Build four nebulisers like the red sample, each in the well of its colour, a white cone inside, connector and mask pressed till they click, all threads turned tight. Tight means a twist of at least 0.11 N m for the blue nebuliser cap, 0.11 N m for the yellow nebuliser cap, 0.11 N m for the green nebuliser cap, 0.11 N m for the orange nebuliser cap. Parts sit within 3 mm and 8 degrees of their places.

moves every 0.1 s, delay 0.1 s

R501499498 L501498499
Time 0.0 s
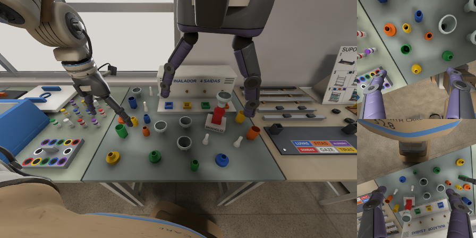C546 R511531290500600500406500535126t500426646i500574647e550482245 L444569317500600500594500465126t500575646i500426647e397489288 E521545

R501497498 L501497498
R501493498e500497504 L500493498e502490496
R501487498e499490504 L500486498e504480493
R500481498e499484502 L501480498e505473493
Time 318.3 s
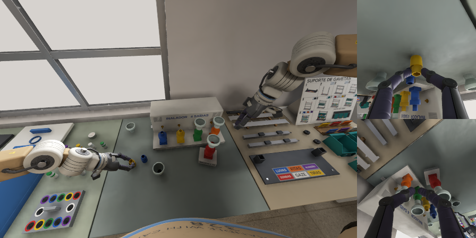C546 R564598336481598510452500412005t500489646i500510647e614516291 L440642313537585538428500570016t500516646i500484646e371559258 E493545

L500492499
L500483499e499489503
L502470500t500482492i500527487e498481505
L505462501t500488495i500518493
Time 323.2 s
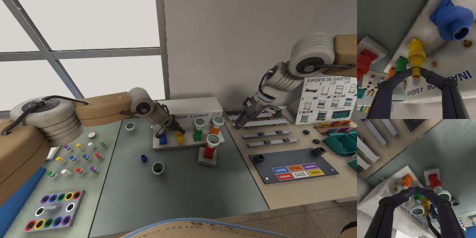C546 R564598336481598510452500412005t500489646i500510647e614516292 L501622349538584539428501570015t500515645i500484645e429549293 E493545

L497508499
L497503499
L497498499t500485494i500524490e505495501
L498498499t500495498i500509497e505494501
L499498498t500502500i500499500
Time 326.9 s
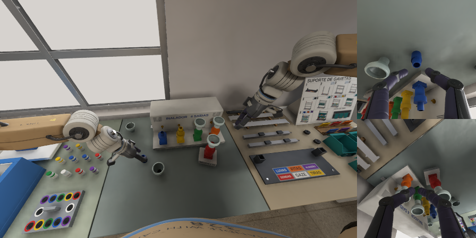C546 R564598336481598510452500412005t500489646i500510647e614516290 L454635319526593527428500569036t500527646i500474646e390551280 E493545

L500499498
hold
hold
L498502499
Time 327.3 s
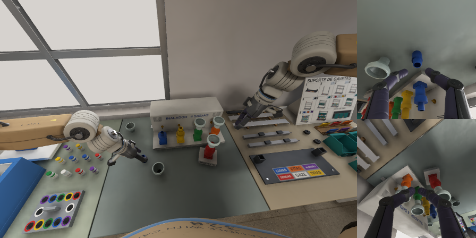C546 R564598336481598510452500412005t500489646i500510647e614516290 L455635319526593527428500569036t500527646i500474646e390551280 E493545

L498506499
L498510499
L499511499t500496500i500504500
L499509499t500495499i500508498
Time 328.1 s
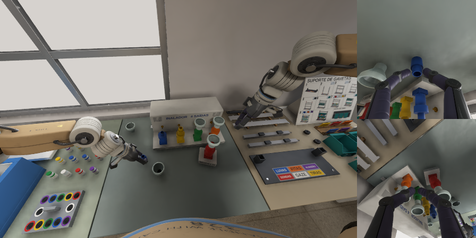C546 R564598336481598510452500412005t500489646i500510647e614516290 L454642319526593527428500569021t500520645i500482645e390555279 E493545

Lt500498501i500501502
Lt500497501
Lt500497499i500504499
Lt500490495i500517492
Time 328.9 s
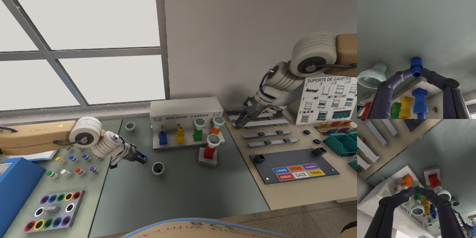C546 R564598336481598510452500412005t500489646i500510647e614516290 L454641319526593527428500569015t500517644i500485644e390555279 E493545

L500477500
L501465500
L505458505e504471507
L512460514
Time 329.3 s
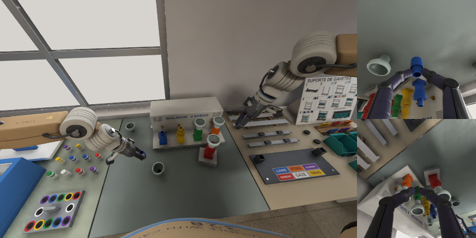C546 R564598336481598510452500412005t500489646i500510647e614516290 L455628320526593527428500569015t500517645i500485645e390546280 E493545

L521466523
L527471530
L530474533
L530475533
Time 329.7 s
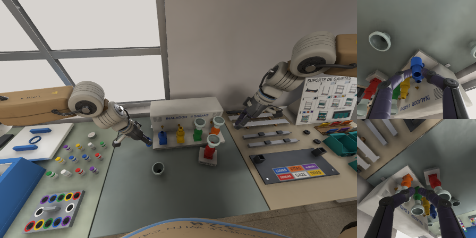C546 R564598336481598510452500412005t500489646i500510647e614516290 L465615333526593527428500569015t500517645i500485645e402538287 E493545

L527479530
L522485525
L515493517
L508502509
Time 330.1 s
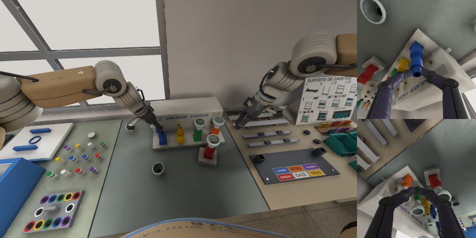C546 R564598335481598510452500412005t500489646i500510647e614516290 L475609344526593526428500569015t500517645i500485645e416534291 E493545

L502507503
L499506500
L499502498
L499500498
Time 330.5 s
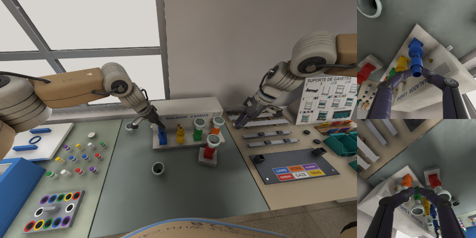C546 R564598335481598510452500412005t500489646i500510647e614516290 L476612345526593527428500569015t500517645i500485645e418536292 E493545

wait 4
L499499498
hold
hold
L499502497501500500500
L500505497502500500500
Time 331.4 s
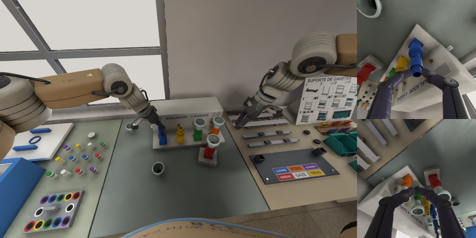C546 R564598335481598510452500412005t500489646i500510647e614516290 L476612345526593527428500569015t500517645i500485645e418537292 E493545

L500506497
L499507498
L499508499
L499509498
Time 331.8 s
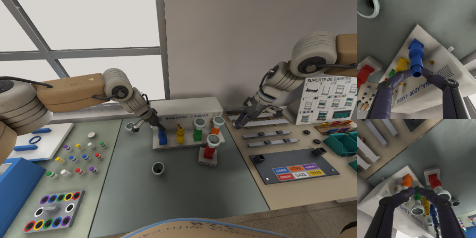C546 R564598335481598510452500412005t500489646i500510647e614516290 L476616345526592529428499569015t500517645i500485645e417539292 E493545

L499509498
L499509498
L499512498
L499511499
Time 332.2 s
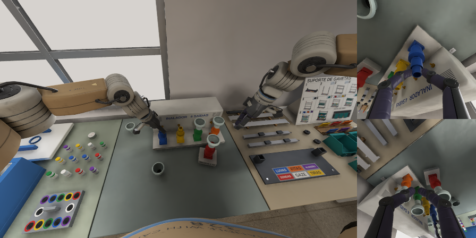C546 R564598336481598511452500412005t500489646i500510647e614516291 L477620345526592529428499569015t500517645i500485645e418541292 E493545

L498512498
L498514498
hold
L498509498
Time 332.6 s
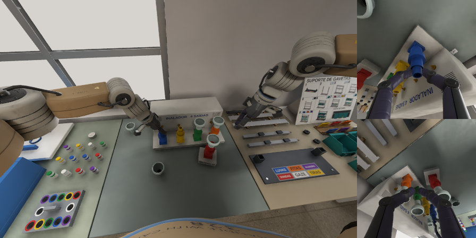C546 R564598336481598510452500412005t500489646i500510647e614516291 L477622346527592529428499569015t500518645i500486643e418543293 E493545

Li500524489
hold
L497508498
L497503498
L498498498t500485494i500519493
L498497498t500495498i500507498
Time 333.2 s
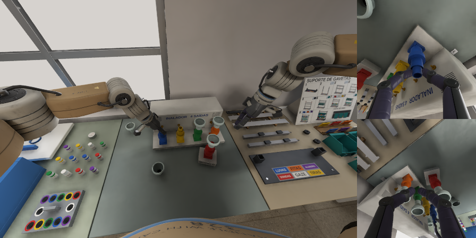C546 R564598336481598510452500412005t500489646i500510647e614516291 L477621345526592529428499569015t500518645i500486644e418542292 E493545

Lt500501500i500500499
Lt500503500i500498499
hold
hold
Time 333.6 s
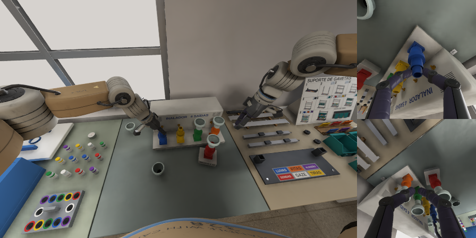C546 R564598335481598511452500412005t500489646i500510647e614516290 L476621345526592529428499569021t500521645i500483643e418542292 E493545

L499498498t500506500i500495501
L499492498t500519501i500480503
L498485499t500522501i500476503
L492478502501499500500i500479502
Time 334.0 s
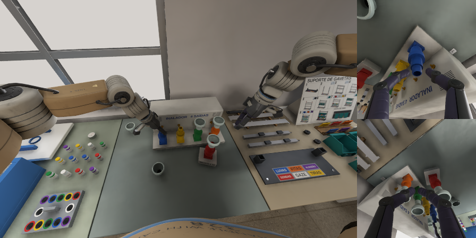C546 R564598335481598510452500412005t500489646i500510647e614516290 L476618345526592529428499569051t500537646i500469646e417540292 E493545

L483473506501498499500
L472474510501496498500i500494500
L463482514502495498500e479491494
L458492517503494497500e475496492
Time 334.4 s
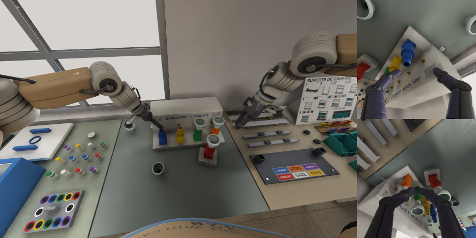C546 R564598335481598510452500412005t500489646i500510647e614516290 L465609350526591532424499565070t500544646i500457646e409535290 E493545

Re498498501 L457502517503494497500
L458513516503494497500
L460519516503495498500
L459524516503494498500
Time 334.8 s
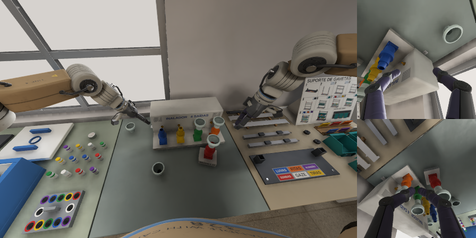C546 R564598335481598510452500412005t500489646i500510647e614515290 L448614358527589538419500558071t500544646i500456646e400538286 E493545

L461524516503494498500
L461525515503494498500
L462524515504495498500
L468522512504495498500
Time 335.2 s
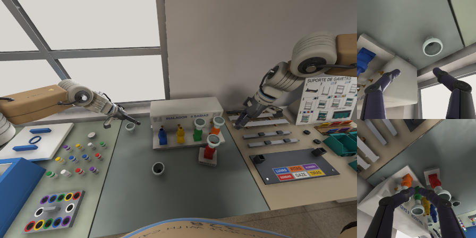C546 R564598335481598510452500412005t500489646i500510647e614515290 L431624365526586543414500552071t500544646i500456646e396546284 E493545

L476520509
L487516504501498499500
L495512501
L499508499501499500500
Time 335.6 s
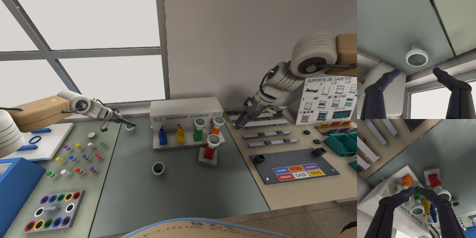C546 R564598335481598510452500412005t500489646i500510647e614515290 L424632368526585546413501549071t500544646i500456646e398552284 E493545

L500504499
hold
hold
hold
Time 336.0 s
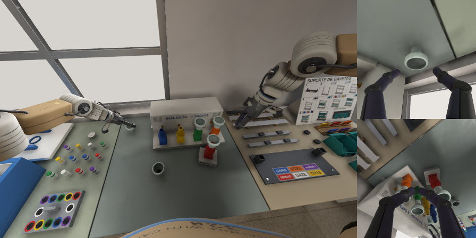C546 R564598335481598510452500412005t500489646i500510647e614515290 L424634369526585547412500548071t500544646i500456646e398553284 E493545

hold
hold
L501498497
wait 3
L499502498
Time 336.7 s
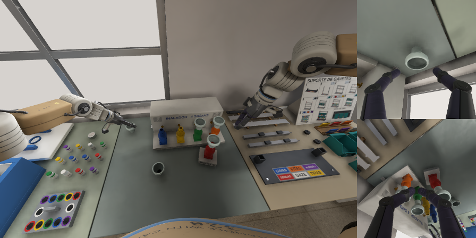C546 R564598335481598510452500412005t500489646i500510647e614515290 L424634368526585547412500548071t500544646i500456646e398553284 E493545

L499505498
L499508498
L499510498i500501500
L500509498t500491499i500514499
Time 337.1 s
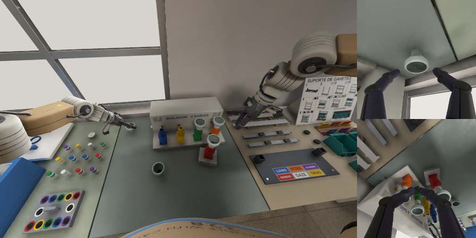C546 R564598335481598510452500412005t500489646i500510647e614515290 L424638368526585547412500548071t500544646i500456646e399555284 E493545

L501506498t500497500i500503500
Lt500486498i500519497
Lt500502500i500496500
Lt500500501i500500501
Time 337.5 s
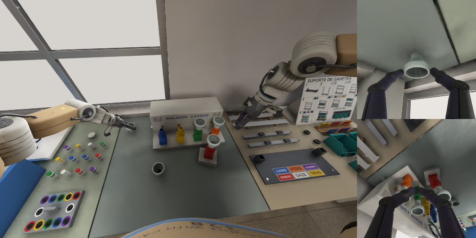C546 R564598335481598510452500412005t500489646i500510647e614515290 L424640368526585547412500548054t500537645i500466646e400557284 E493545

L499499498t500484497i500523495
Lt500465489i500547481
Lt500455479i500559464
L500497498t500457480i500558465
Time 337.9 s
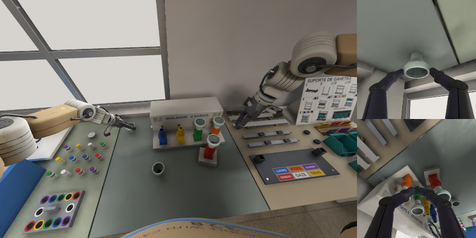C546 R564598335481598510452500412005t500489646i500510647e614515290 L424640368526585547412500548050t500534645i500467646e400557284 E493545

L500492498t500456479i500559463
L500484498t500457480
L501471497i500560463
L502460497
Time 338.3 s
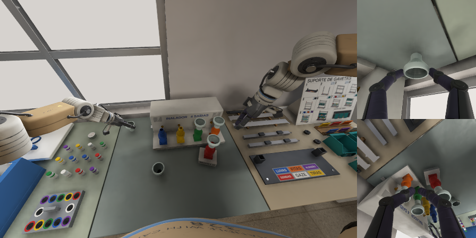C546 R564598335481598510452500412005t500489646i500510647e614515290 L424633368526585547412500548050t500533645i500467646e397553284 E493545

L508456494
L516458491
L524462487
L531464485499500500500
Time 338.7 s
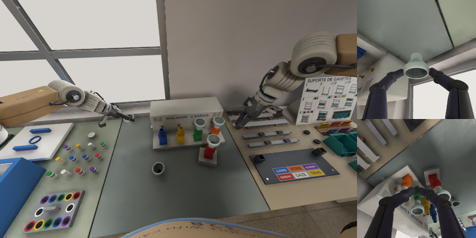C546 R564598335481598510452500412005t500489646i500510647e614515290 L431616365526584547412500548050t500533645i500467646e393543282 E493545

L534464484
L535465483e508479504
L536469482
L537474482
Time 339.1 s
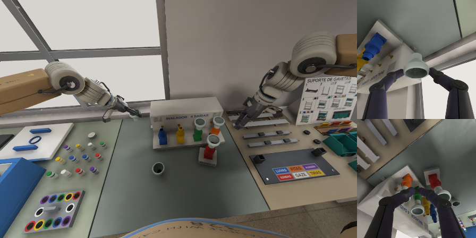C546 R564598335481598510452500412005t500489646i500510647e614515290 L446602359525585547412500548049t500533645i500467646e395535283 E493545

L539484481
L542493480
L544499478
L543502479
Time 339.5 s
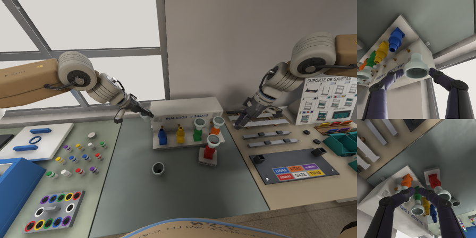C546 R564598335481598510452500412005t500489646i500510647e614515290 L464598351525585546412500548049t500533645i500467646e403533287 E493545

L536505483
L528507486
L515509491
L505510495
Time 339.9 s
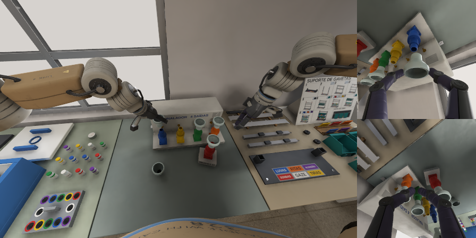C546 R564598335481598510452500412005t500489646i500510647e614515290 L476601345525585546412500548049t500533645i500467646e410535290 E493545

L500508497
L499504498
L499501499
hold
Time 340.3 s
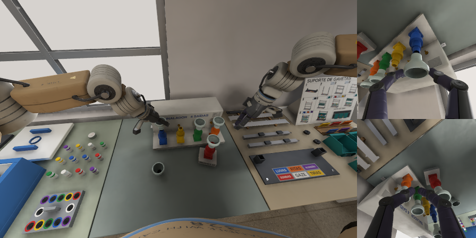C546 R564598335481598510452500412005t500489646i500510647e614515290 L477604345526585546412500548049t500533645i500467646e411536290 E493545

L499499498
hold
hold
L499502498e501500500
L499505498e501500500
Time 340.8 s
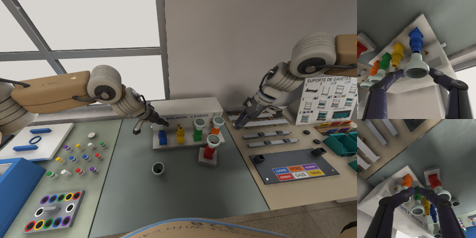C546 R564598335481598510452500412005t500489646i500510647e614515290 L477605345525585546412500548049t500533645i500467646e411536290 E493545

L499506498e501503501
L499507498
L499507498
L499507499
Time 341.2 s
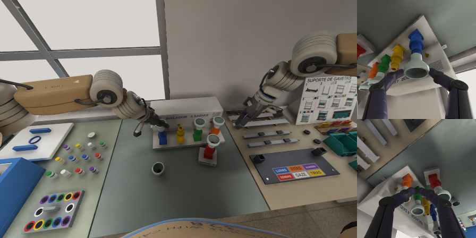C546 R564598335481598510452500412005t500489646i500510647e614515290 L477608345526585546412500548049t500533645i500467646e411538290 E493545

L498507499
L499507499
L499507499
L499507498
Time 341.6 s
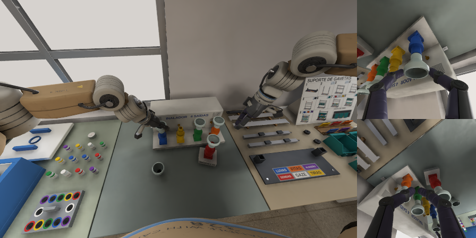C546 R564598335481598510452500412005t500489646i500510647e614515290 L477611345526585547412500548050t500533645i500467646e411540290 E493545

L498508498
L498510498
L499510498
L499510498
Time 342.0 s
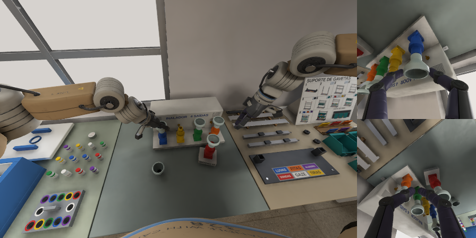C546 R564598336481598510452500412005t500489646i500510647e614515291 L477613345526585547412500548043t500530644i500470645e410541291 E493545

Li500556466
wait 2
L499503498
L499501498500500500500
L499499499
L498498499t500469488i500546478
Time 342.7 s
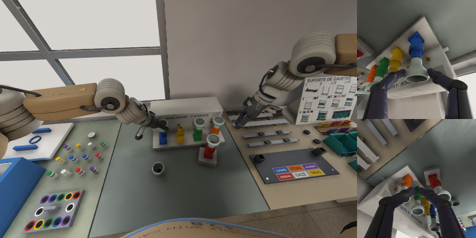C546 R564598336481598510452500412005t500489646i500510647e614515291 L477612345526584547412500548043t500530644i500470645e410541291 E493545

Lt500489498i500518496
L499498498t500501500i500499500
Lt500503500i500497500
Lt500504500i500496500
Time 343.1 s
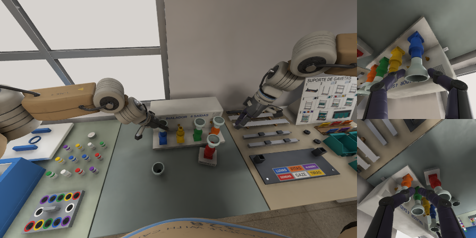C546 R564598336481598510452500412005t500489646i500510647e614515290 L477612345526585547412500548047t500532644i500468646e410541290 E493545

Lt500510501i500491500
Lt500510501i500491500
Lt500506501i500494500
Li500498501
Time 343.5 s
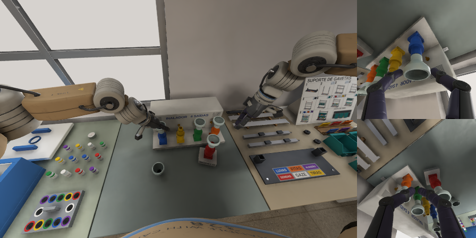C546 R564598335481598510452500412005t500489646i500510647e614515290 L477612345526585547412500548065t500542645i500460646e410541290 E493545

hold
L499497499
L499490499
L499484499
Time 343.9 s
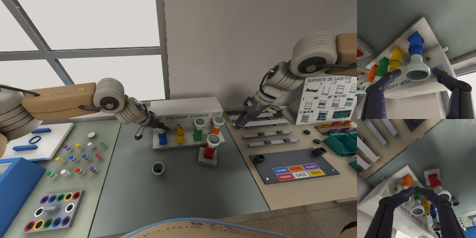C546 R564598335481598510452500412005t500489646i500510647e614515290 L477612345526585547412500548067t500542646i500459647e410540290 E493545

L501484500
L502488502
hold
hold
